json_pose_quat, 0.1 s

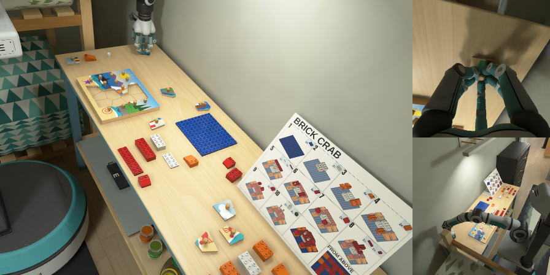R 730 217 29, -1 0 -100, 73 -68 0, 21, tips 0 -17 147, 16 -6 147, 12 17 147, -11 15 147, -20 -6 146. Base. Camera 71 -1067 792, 51 55 -67, 81 -56 16
{"arm": {"position": [0.730, 0.217, 0.029], "rotation": [0.000, 0.918, 0.397, -0.004], "gripper": 0.021, "thumb": [0.000, -0.017, 0.147], "index": [0.016, -0.006, 0.147], "middle": [0.012, 0.017, 0.147], "ring": [-0.011, 0.015, 0.147], "little": [-0.020, -0.006, 0.146]}, "base": [0.000, 0.000, 0.000]}

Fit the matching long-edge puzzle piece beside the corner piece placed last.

{"arm": {"position": [0.731, 0.217, 0.026], "rotation": [0.000, 0.918, 0.398, -0.003], "gripper": 0.012, "thumb": [0.000, -0.011, 0.147], "index": [0.010, -0.004, 0.147], "middle": [0.009, 0.013, 0.147], "ring": [-0.008, 0.011, 0.147], "little": [-0.015, -0.005, 0.146]}}
